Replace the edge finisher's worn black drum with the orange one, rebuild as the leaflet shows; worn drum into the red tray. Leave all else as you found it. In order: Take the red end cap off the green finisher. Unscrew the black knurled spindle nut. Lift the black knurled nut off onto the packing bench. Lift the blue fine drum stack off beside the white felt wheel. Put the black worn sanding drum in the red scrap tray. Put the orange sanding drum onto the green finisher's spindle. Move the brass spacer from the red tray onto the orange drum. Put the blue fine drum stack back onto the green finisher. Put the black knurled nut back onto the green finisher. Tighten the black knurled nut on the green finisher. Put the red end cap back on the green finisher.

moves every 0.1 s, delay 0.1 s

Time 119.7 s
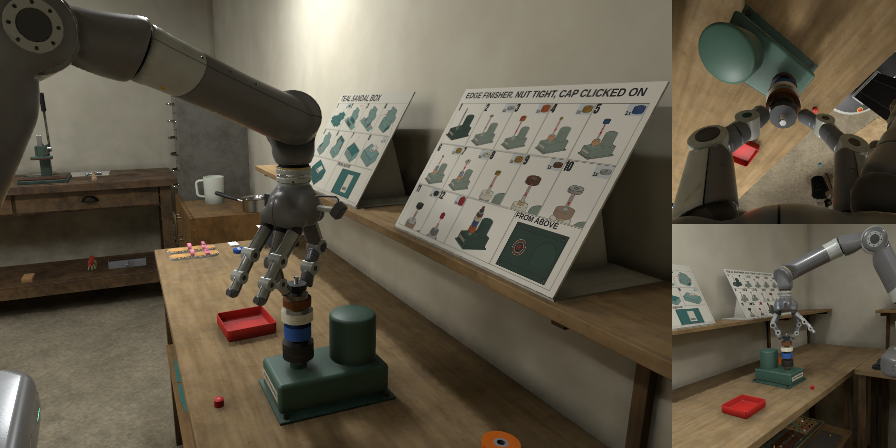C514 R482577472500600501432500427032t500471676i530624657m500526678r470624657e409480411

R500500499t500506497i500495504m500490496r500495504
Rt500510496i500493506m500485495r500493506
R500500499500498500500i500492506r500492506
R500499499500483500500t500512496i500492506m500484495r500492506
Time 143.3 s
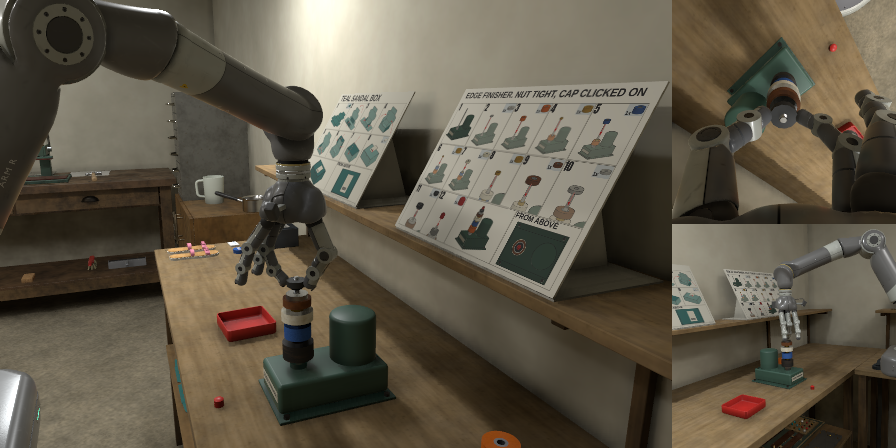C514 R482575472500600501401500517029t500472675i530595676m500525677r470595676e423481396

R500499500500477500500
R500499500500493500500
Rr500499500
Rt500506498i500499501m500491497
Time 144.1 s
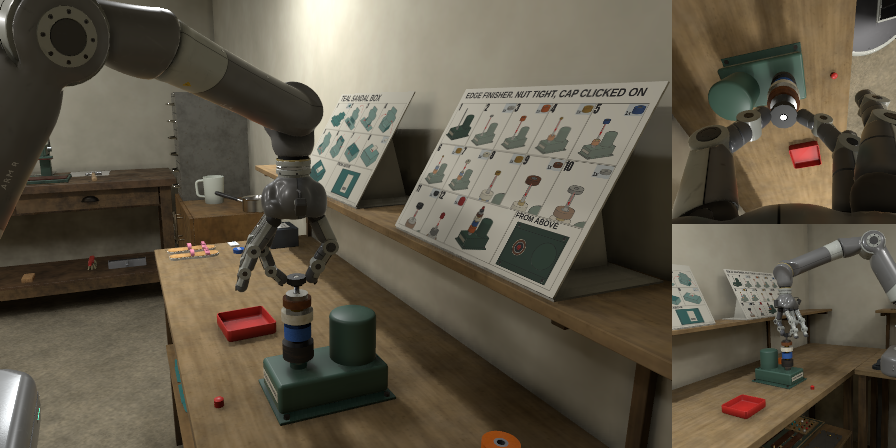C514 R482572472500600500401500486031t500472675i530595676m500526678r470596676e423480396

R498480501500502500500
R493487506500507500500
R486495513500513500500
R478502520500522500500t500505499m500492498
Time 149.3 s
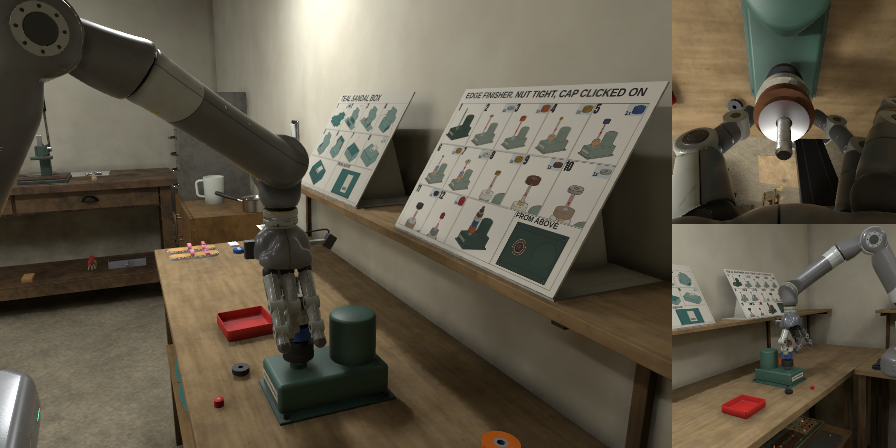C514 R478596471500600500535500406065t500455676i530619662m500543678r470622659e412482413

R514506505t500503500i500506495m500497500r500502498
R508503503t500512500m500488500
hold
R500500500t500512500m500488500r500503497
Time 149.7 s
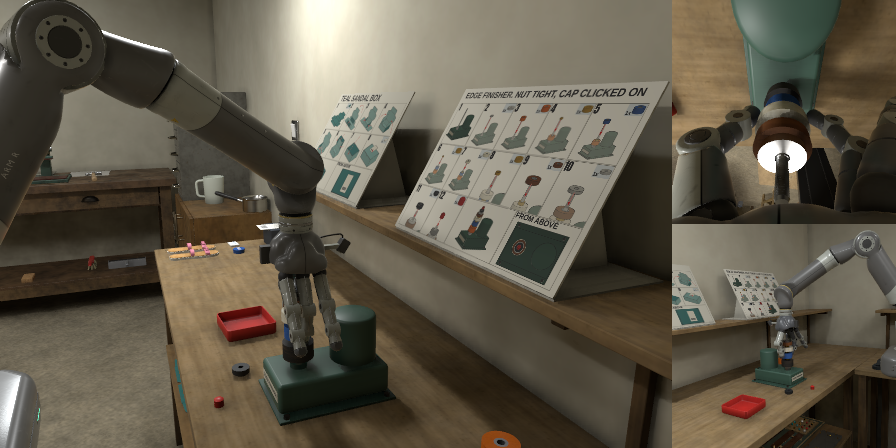C514 R482598472500600500535500406049t500462676i530623658m500535678r470621660e415484416

Rt500502499i500501499m500497499r500503497
Rt500506498i500497502m500489497r500500499
Rt500511497i500494505m500481494r500497503
Rt500514497i500492507m500480494r500494505
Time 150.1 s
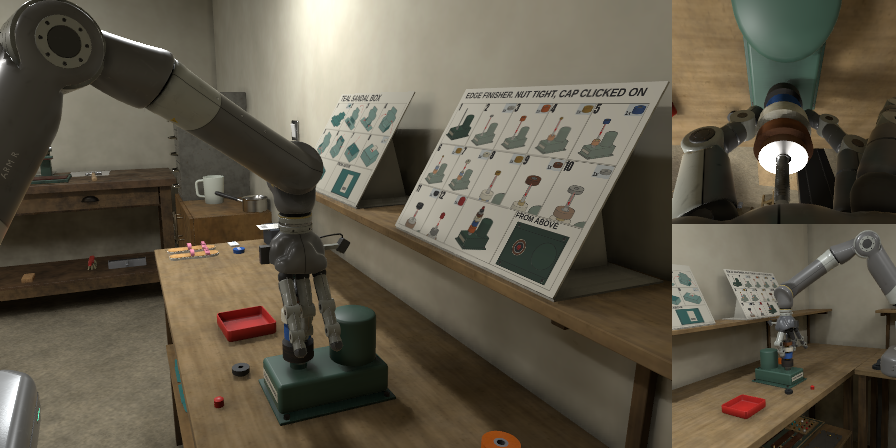C514 R482598472500600500535500406045t500464676i530618663m500532678r470618663e414484416

Rt500516496i500493505m500478493r500494505
Ri500495504m500478494r500493505
R500500500i500495503r500495504
Ri500494504r500496503
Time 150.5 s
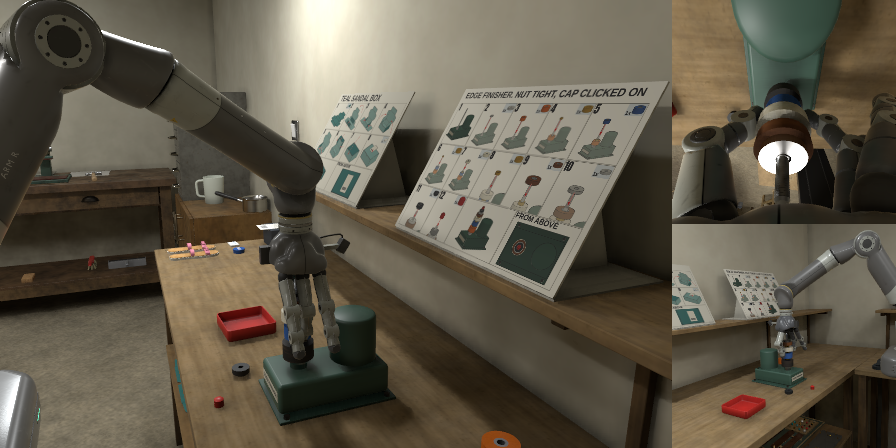C514 R482598472500600500535500406044t500465676i530610669m500532678r470611668e414484416

hold
Ri500495503
hold
hold
R500496500i500498501
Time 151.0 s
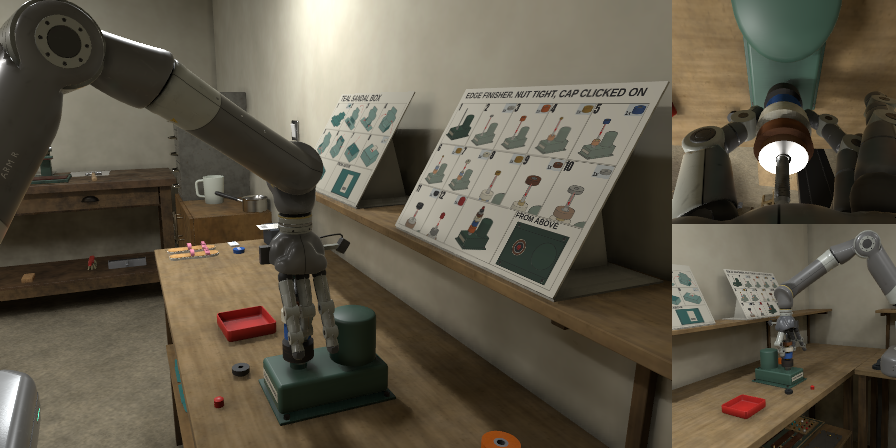C514 R482598472500600500535500406044t500465676i530604673m500532678r470608670e414484416

R500490500
R500480499i500498501
R500471499
R500461500i500497501
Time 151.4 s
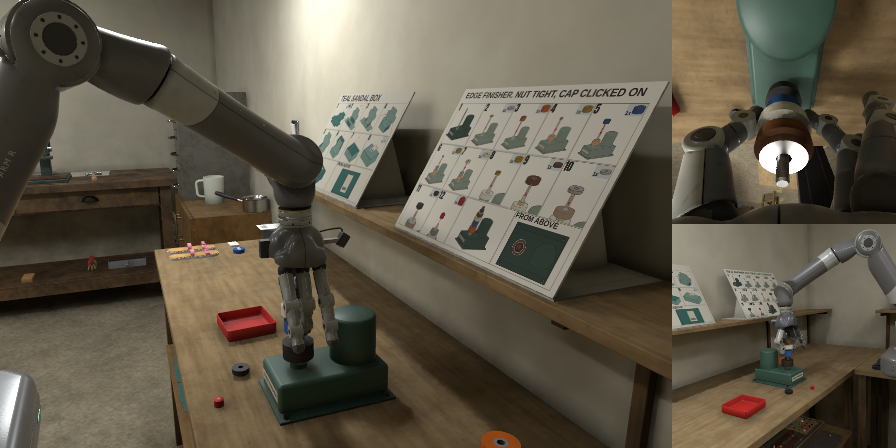C514 R482592472500600500535500406044t500465676i530602673m500532678r470608670e412482413

R500454500
R500455499i500497501m500478493
R500460500i500496501
R500470500
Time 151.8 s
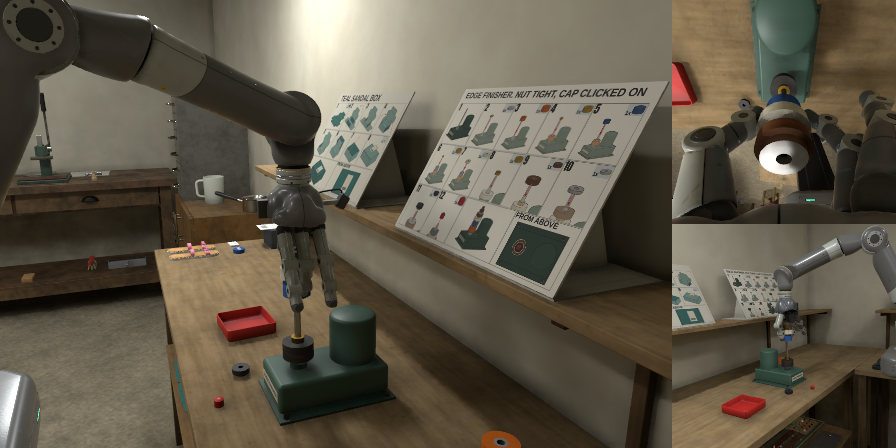C514 R482573472500600501535500406044t500465676i530598675m500532678r470608670e409479409

R499479499
R495487493
R489493487
R481499478
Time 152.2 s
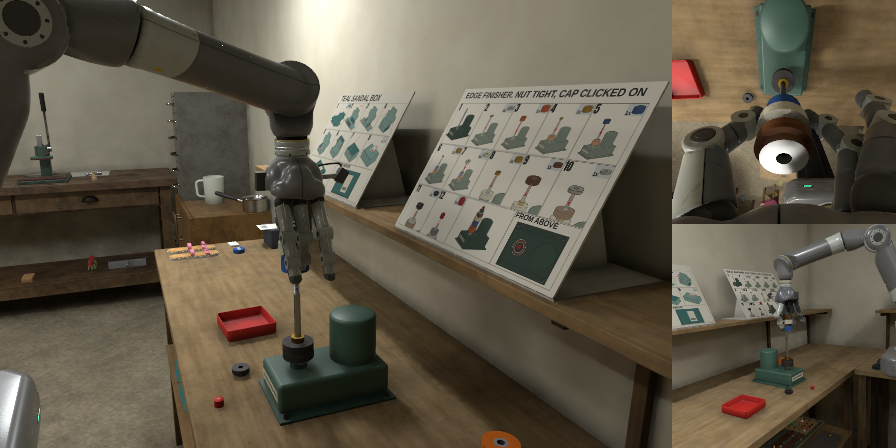C514 R480565470500600500535500406044t500465676i530595676m500532678r470608670e406477405

R476505471
R475515469
R478524472
R483534478
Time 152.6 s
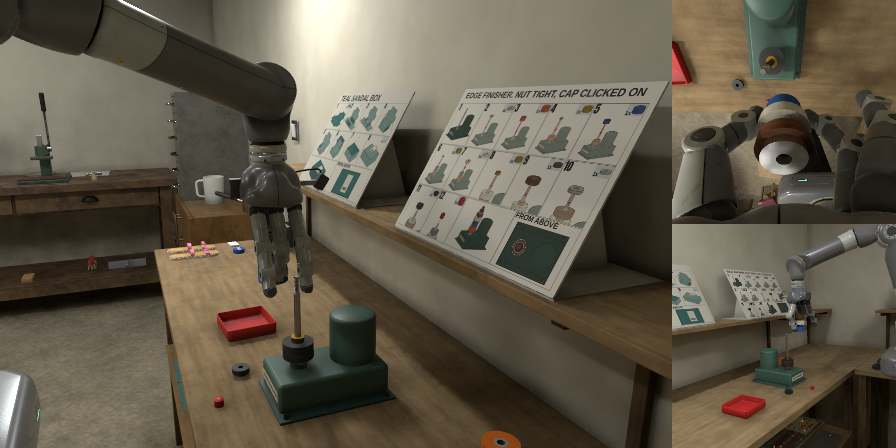C514 R470570458500600501535501406044t500465676i530595676m500532678r470608670e398473394

R487541483
R490544487
R492544489
R492545489
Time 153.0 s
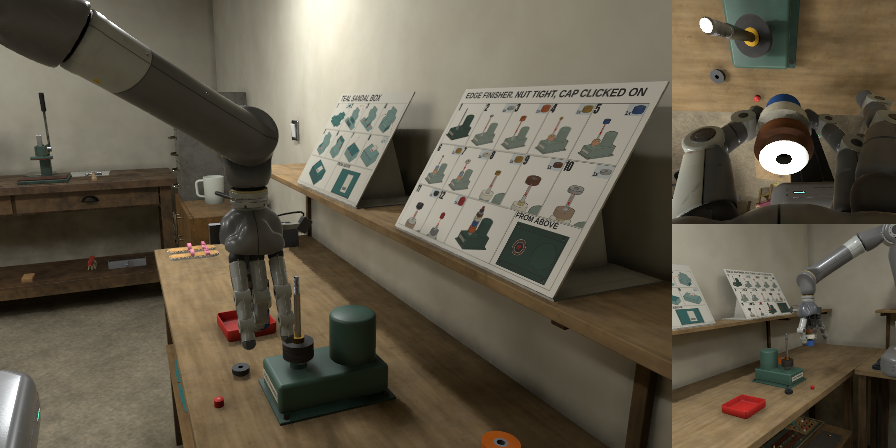C514 R465588451500600500535500406044t500465676i530595676m500532678r470608670e399473395

R492545488
R492544488
R491543488
R492541489
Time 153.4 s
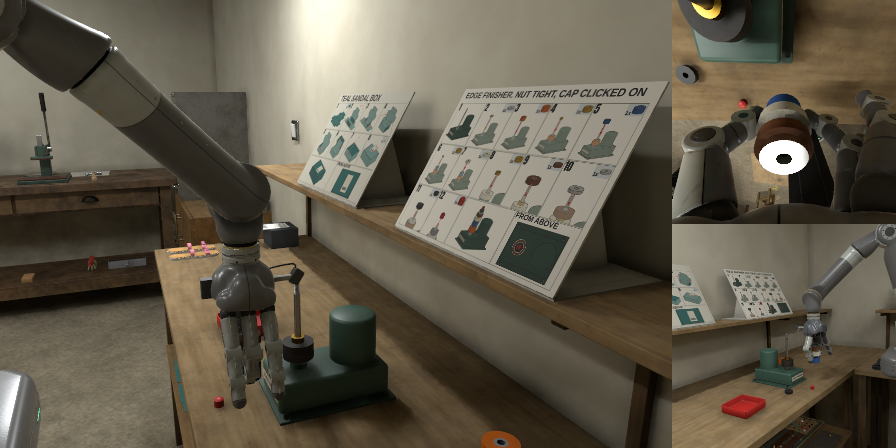C514 R462609446500600500535500406044t500465676i530595676m500532678r470608670e404475401

R494539491
R496531494
R498522497
R499514499
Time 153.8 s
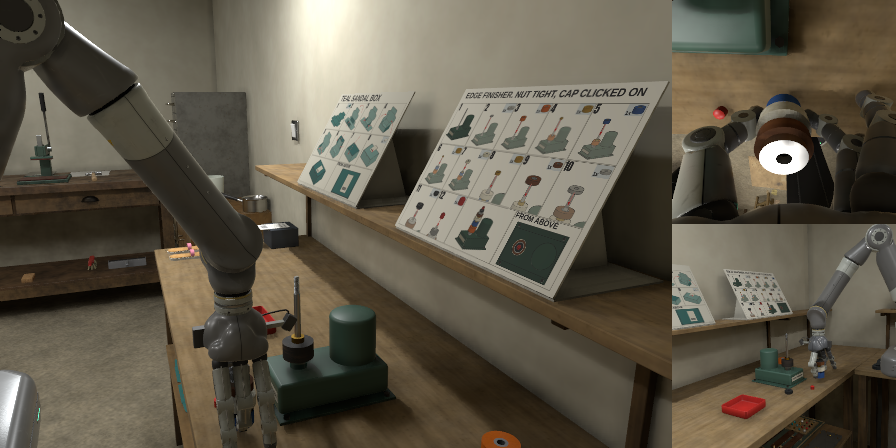C514 R459625442500600500535500406044t500465676i530595676m500532678r470608670e410479407

R500509500t500512497i500499501m500482495
R500505500t500504499i500500501m500493498
R500502500t500499500i500500499m500501500
Rt500498500i500500499m500502500
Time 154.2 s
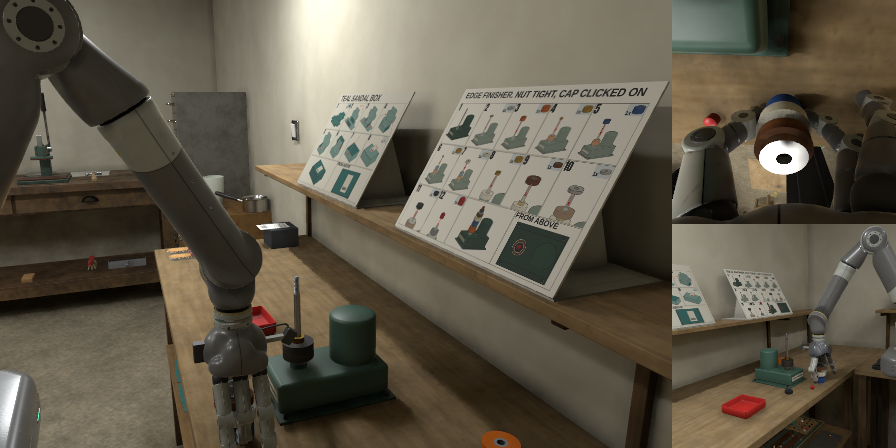C514 R459629442500600500535500406045t500464676i530595676m500533678r470608670e411480409

Rt500497500m500503500
Rt500496500i500501500m500504500
Rt500491500i500511495m500509500r500507495
Rt500493500i500520489
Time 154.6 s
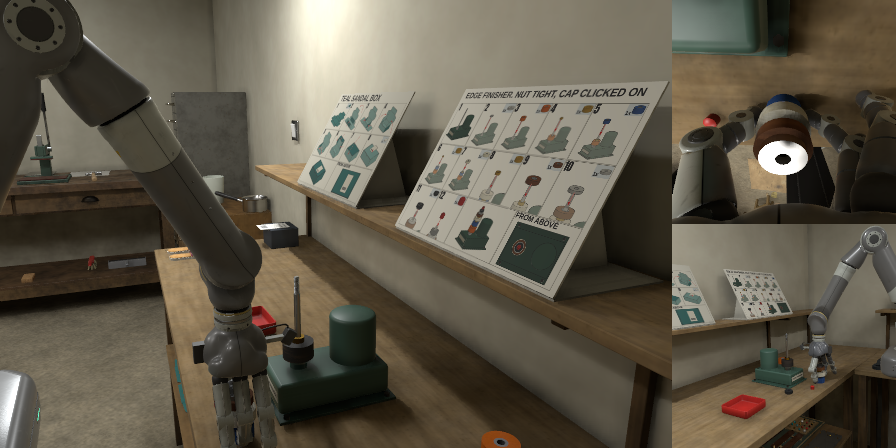C514 R459629442500600500535500406053t500461676i530596675m500537678r470608670e411480409

Rm500505500r500506495
R499500499i500514490r500506495
R495498498i500511492r500506495
R490496496i500508494r500508494
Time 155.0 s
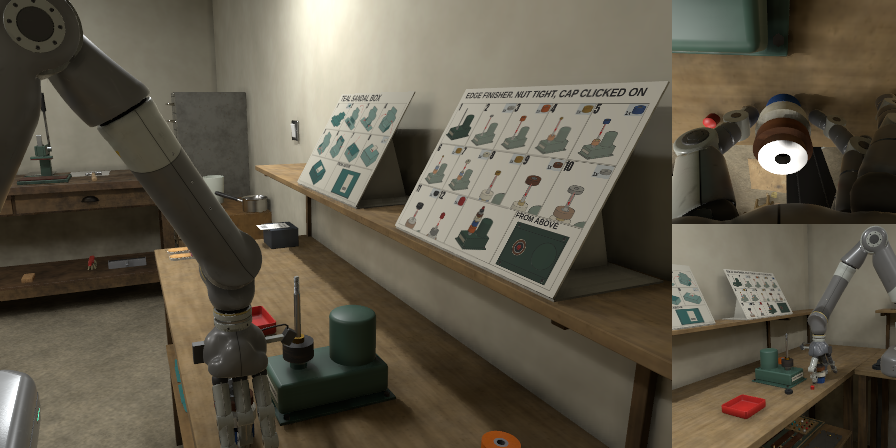C514 R459629442500600500535500406065t500455676i530617663m500543678r470613666e411479408

R482492494i500506496
R476490491t500496500m500503500r500505496
R479487492m500504500r500506495
R486484493500498499500m500503500
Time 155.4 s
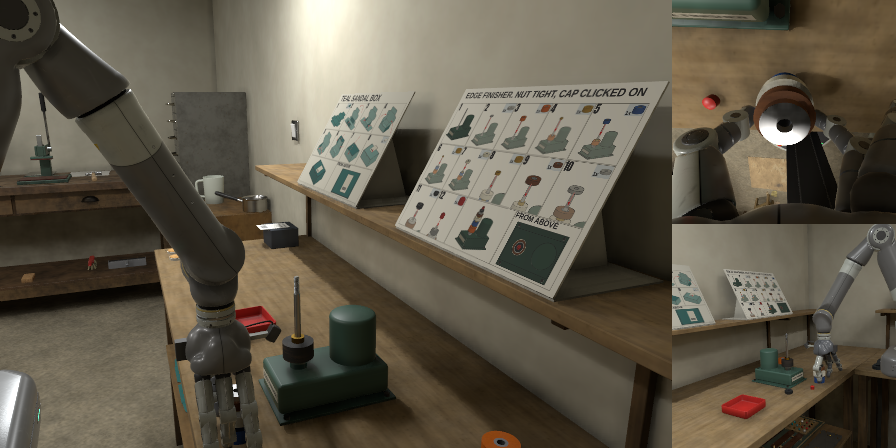C514 R450625439500600501535500406068t500453676i530624658m500544678r470621661e403475402

R492474495501496497500i500502498
R495464496502494496500
R503459501503492493500
R512460508504490490500
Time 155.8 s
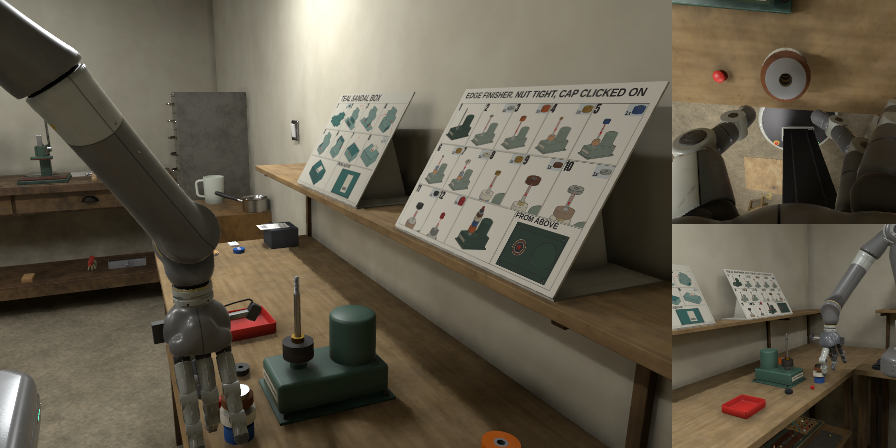C514 R447612437506600504542501409071t500451676i530623659m500546678r470623658e392471386

R523468520506488488500
R532478529509486485500
R537487535511484484500
R536494536513484484500
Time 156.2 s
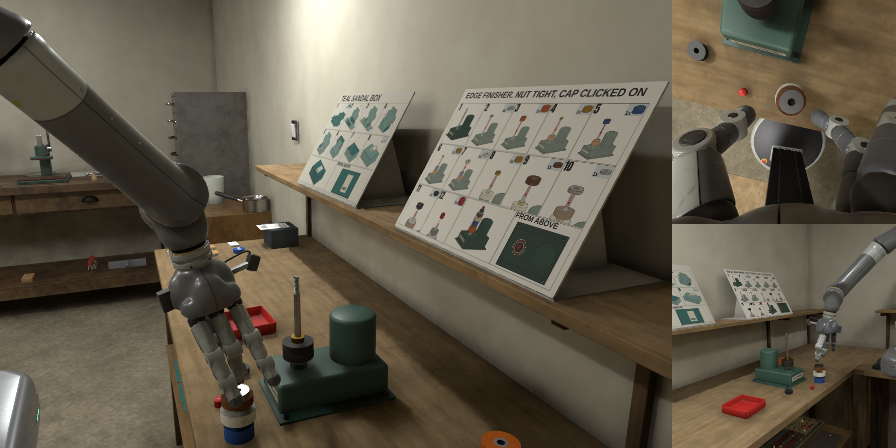C514 R459599448524595518559500419071t500451676i530623659m500546678r470623658e389470382

R526498525511488488500i500503497
R515501512506494493500
R508501506504496496500
R506502507504496497500
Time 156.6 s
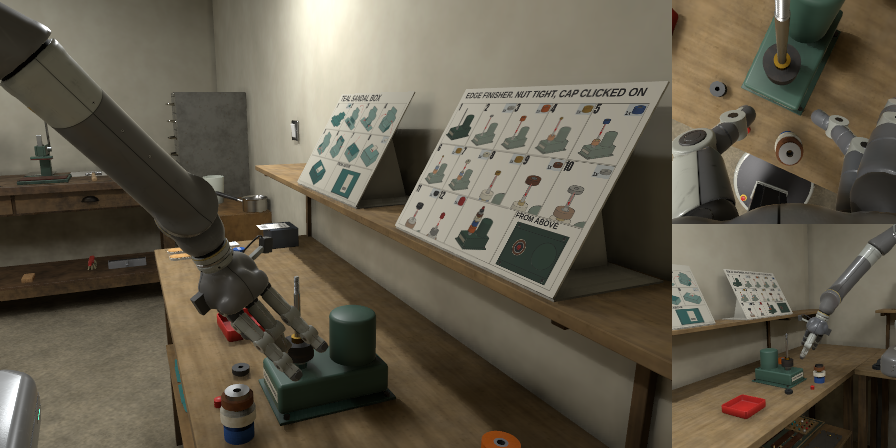C514 R469598457533588534571500430072t500451676i530622659m500546678r470623658e392471385

R506503507504497497500
R506502507504497497500
R506501507503497497500
R507502506503497496500
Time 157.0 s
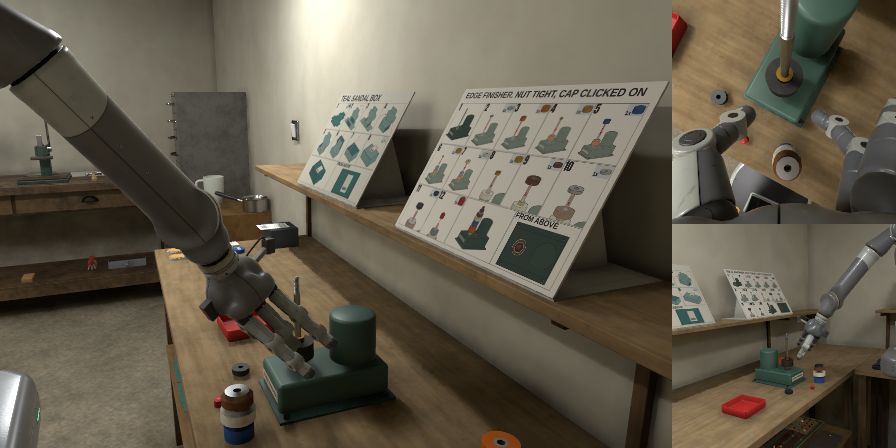C514 R472599461535585540575501434072t500451676i530622659m500546678r470623658e394471388

R510505509503497497500
R513508513502498498500
R514510516e525505509
R513509517t500502500i500502498m500498500e525506508
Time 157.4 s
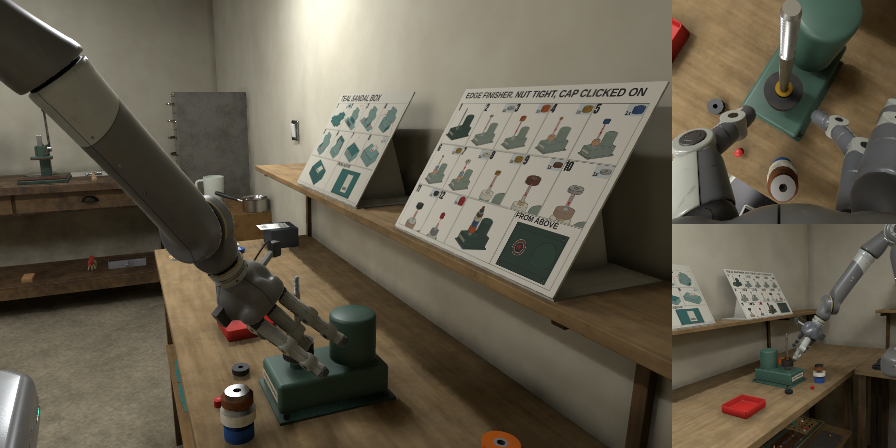C514 R477602466536582544577500436072t500451676i530622659m500546678r470623658e402473392

R511507513t500511500m500489500e520506507
R508506511t500512500m500488500e515505506
R505503507t500512500i500503497m500488500e510503502
R502501503t500502500i500503497m500497500r500501499e505501499
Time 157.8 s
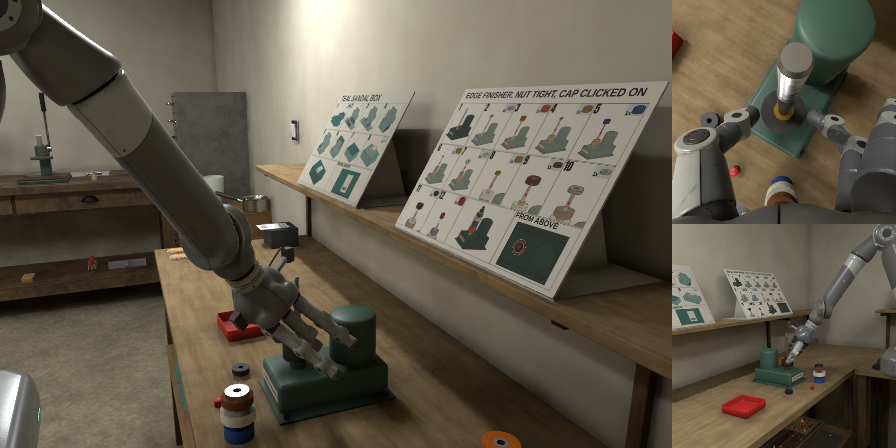C514 R481606471536582544577500436054t500460676i530621660m500537678r470623658e409475394

Rt500504499i500501499m500491498r500499501e502500499
Rt500509498i500497503m500485496r500495505
Rt500510498i500493505m500483496r500491507
Rt500513498i500492506m500482496r500492506
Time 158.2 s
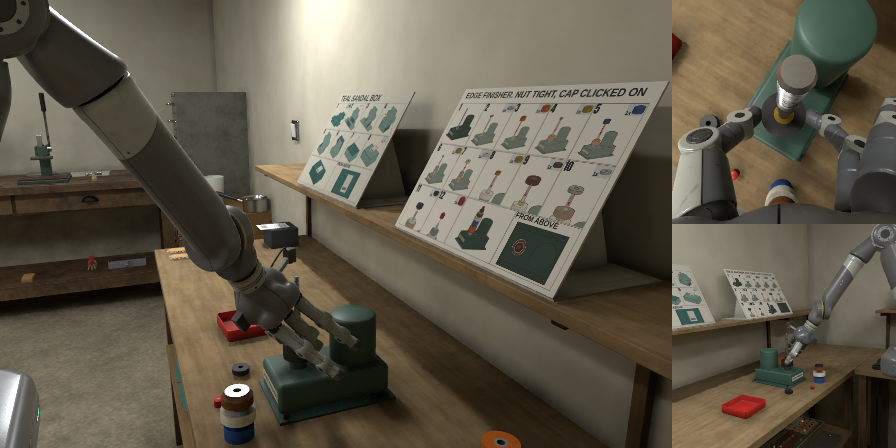C514 R481606471537582544577500436052t500461676i530618663m500536678r470619662e410475394

Ri500492506r500492506
R500496500i500492505r500492505
R501490500i500494504r500492505
R501483501t500512497r500492505
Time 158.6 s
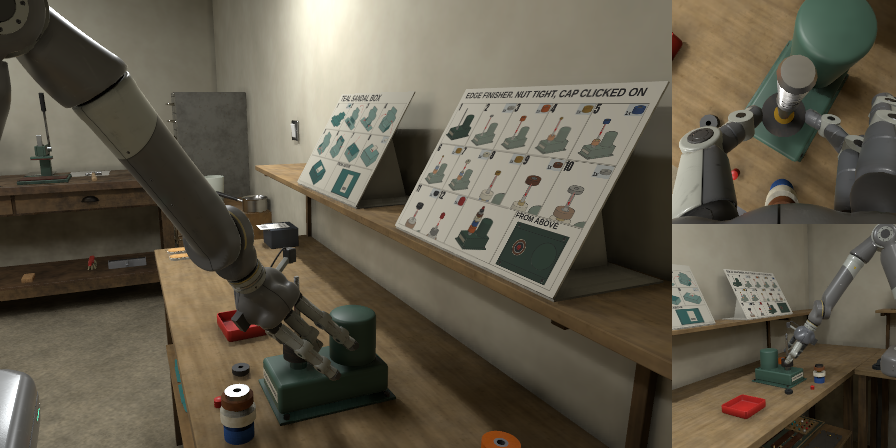C514 R481605471536582544577500436051t500461676i530608670m500535678r470609669e407475395

R501477501i500495503r500492505
R501475501i500496502
R501473500
R501465501i500498501m500481495r500499500
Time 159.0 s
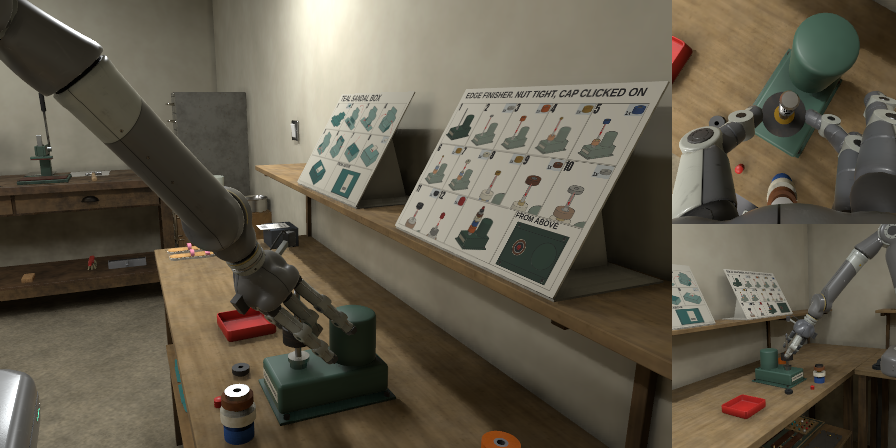C514 R481596471536582544577500436050t500462676i530603673m500536678r470600674e398472394

R501456501i500497502
R501452500
R501452500i500498501r500497501
R501457500i500500499
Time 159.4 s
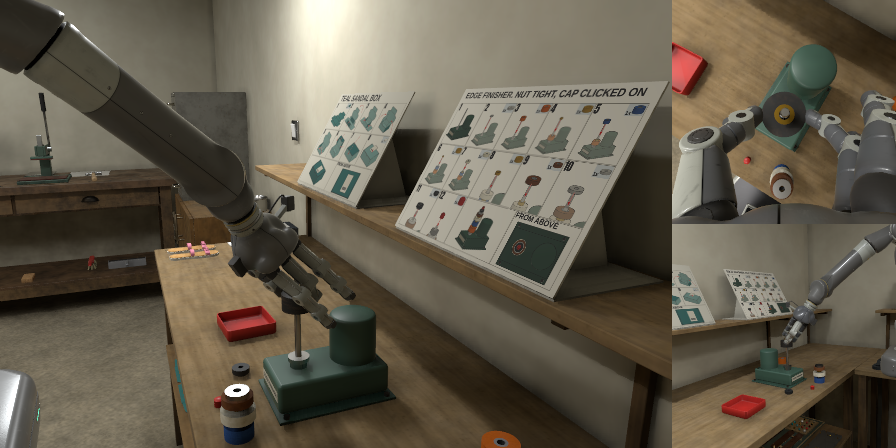C514 R481577471537582544577500436050t500462676i530600675m500536678r470599674e391470384

R500464501i500501499r500496501
R499474504i500498500r500497501
R496485510500499500500i500496502
R490492522500497500500
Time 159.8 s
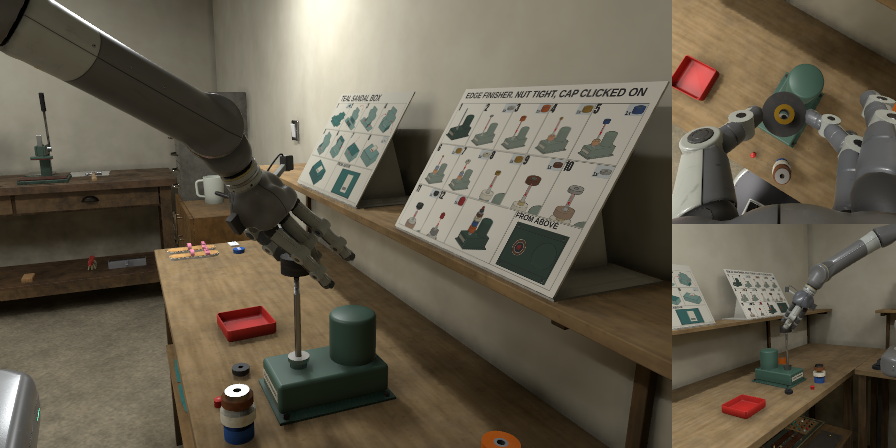C514 R481564472537582544577500436050t500462676i530598675m500536678r470595676e388470380

R484496534500496500500i500497501
R480503544500496500500
R477510549501495500500
R478520547501494500500
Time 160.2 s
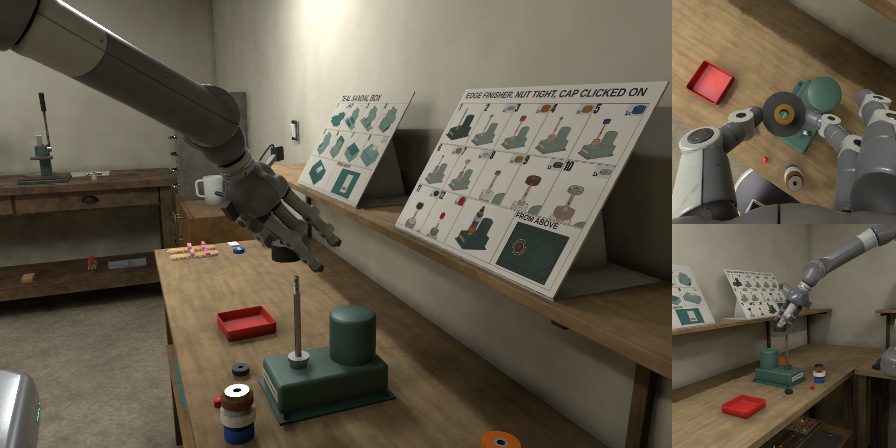C514 R473564489534582546581500441050t500462676i530595676m500536678r470594676e391471388

R479528544501494500500
R480535539501494499500
R481539537501494499500
R481540535500494500500e515512533
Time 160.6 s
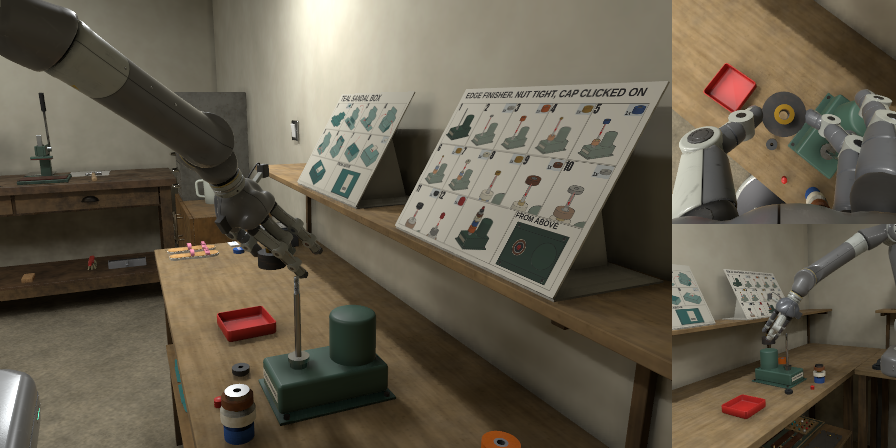C514 R464577508530582549586500449050t500462676i530595676m500536678r470594676e396474403

R481540536500493500500
R481538537501493500500
R479536539501493500500
R479536539501493500500
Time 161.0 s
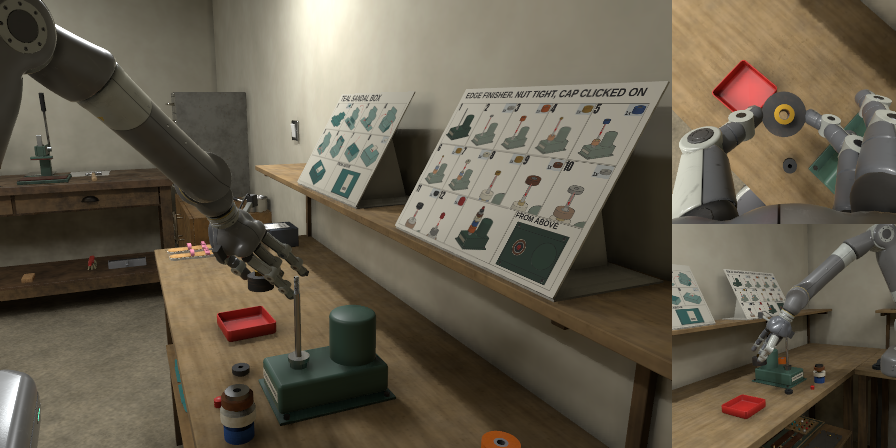C514 R455595525524582551591500458050t500462676i530595676m500536678r470594676e402482419

R480536538501493500500
R483533533501494500500
R485527528501496500500
R489519520
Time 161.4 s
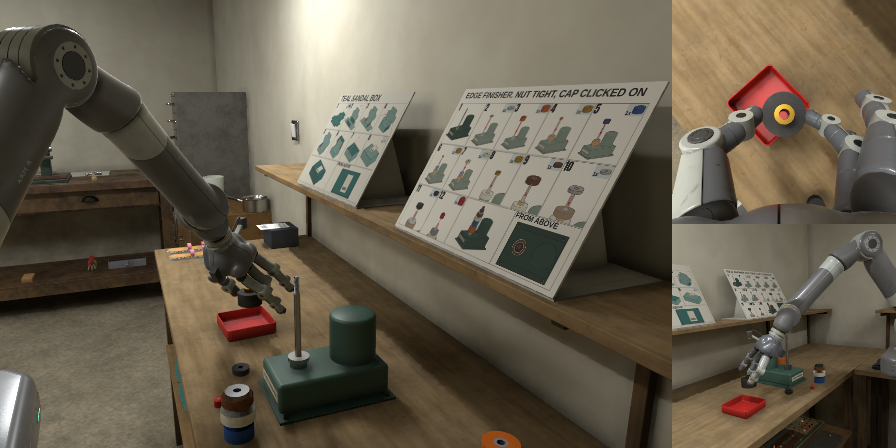C514 R446610541519582554594500466050t500462676i530595676m500536678r470594676e405491434

R494511512501499499500
R498504504
R500501500
hold
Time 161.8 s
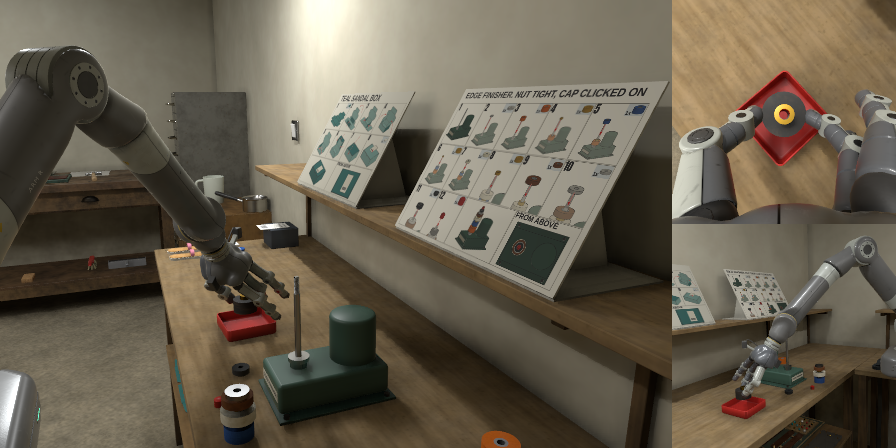C514 R444614545519582554595500468050t500462676i530595676m500536678r470594676e404494437

hold
R500506500
R500513500500501501500
R500519500
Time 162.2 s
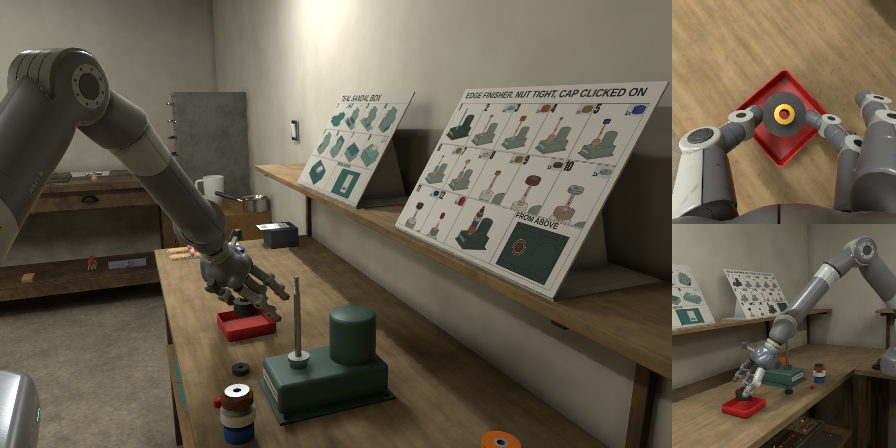C514 R444617545519582554594500467050t500462676i530595676m500536678r470594676e405495439

R500521500
R500518500
R500511500t500508498m500486497
R500505499t500503499m500495499
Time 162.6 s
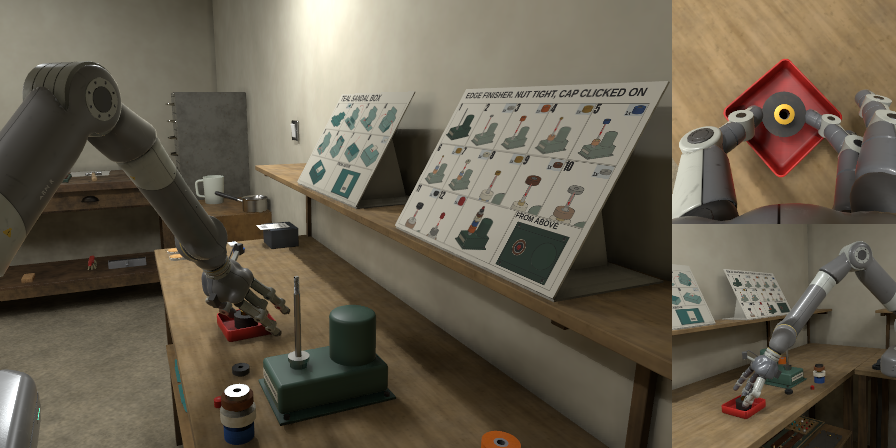C514 R444625546519582554594500467051t500462676i530595676m500536678r470594676e407499442

R500502499t500499500m500501500
Rt500498500m500502500
Rt500497500m500503500
Rt500496500m500504500
Rt500491500i500514493m500509500r500514493
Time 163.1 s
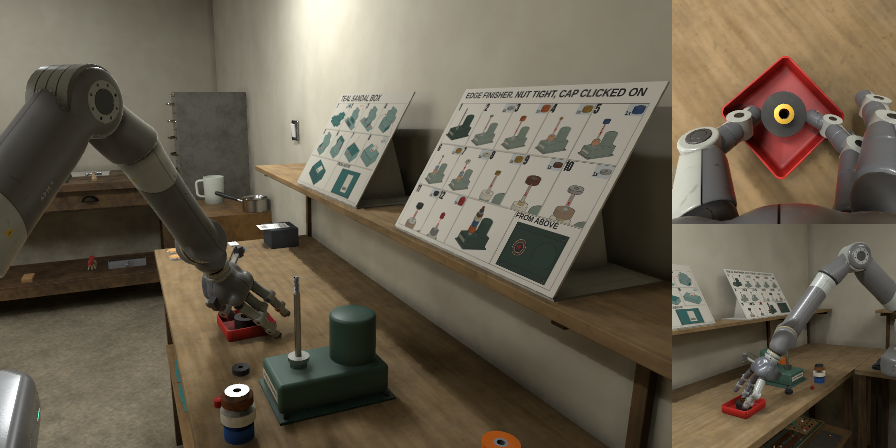C514 R444626546519582554594500467057t500459676i530595676m500539678r470594676e407499442

Rt500493500i500517491m500507500r500517491
Ri500517490r500517490
Ri500516489r500516489
R500495499i500513490r500513490
